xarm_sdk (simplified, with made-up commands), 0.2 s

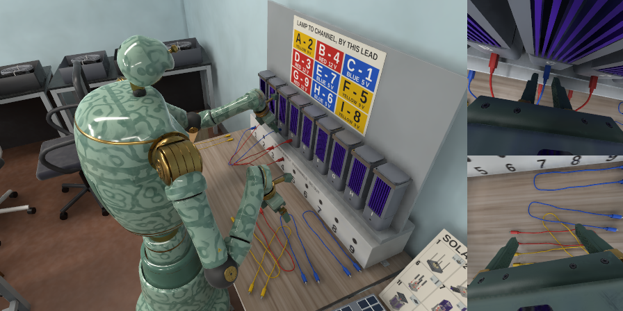R 360 -273 152, 37 1 -93, 0 -100 -1, 110. L 640 99 187, 49 -8 -87, -17 -99 0, 27. Base. Camera -108 -829 981, 38 68 -63, 85 -53 -6
right.set_servo_cartesian([359.9, -273.1, 151.9, -179.5, -21.9, 0.1])
right.set_gripper_position(850)
left.set_servo_cartesian([639.6, 98.8, 186.9, -179.9, -29.7, -9.6])
left.set_gripper_position(209)
base.move(0.0, 0.0, 0.0)

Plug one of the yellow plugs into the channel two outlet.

right.set_servo_cartesian([359.7, -272.9, 152.1, -179.6, -22.0, 0.1])
left.set_servo_cartesian([602.3, 115.9, 196.3, -179.9, -29.7, -9.8])
base.move(0.1, 0.0, 0.0)
